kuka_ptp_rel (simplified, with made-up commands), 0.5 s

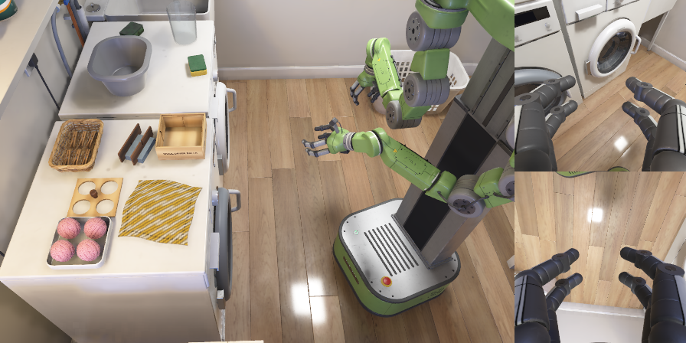R joints 104 -28 36 97 134 129 40, 8 -482 728, 0 -3 -100, 99 -17 0, 50, tips 18 -33 146, 18 33 147, -18 33 147, -18 -33 146. L joints -58 -17 32 87 16 -51 101, 363 -272 830, 42 -73 -53, -87 -50 0, 62, tips 18 39 147, 18 -39 147, -18 -39 147, -18 39 146. Torso joints 663. Base. Camera 911 560 1914, -23 -57 -79, -93 37 0

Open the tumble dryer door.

R: PTP_REL {A1 0.02, A2 -0.07, A3 0.02, A4 0.08, A5 0.00, A6 0.01, A7 -0.02}
R: GRIP(50.6)
L: PTP_REL {A1 0.03, A2 -0.06, A3 0.01, A4 0.06, A5 0.04, A6 0.01, A7 -0.04}
L: GRIP(62.5)
SET_base({forward 1.6, left -132.5, turn_left 13.78})
